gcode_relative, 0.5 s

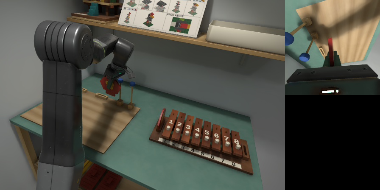R 587 177 176, 4 37 -93, -99 14 1, 7. Base. Camera -81 -255 606, 80 30 -51, 40 -91 9

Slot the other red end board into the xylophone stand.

G91 G1 X4.6 Y-118.7 Z13.7 A-2.6 B0.7 C-14.3 S0.5
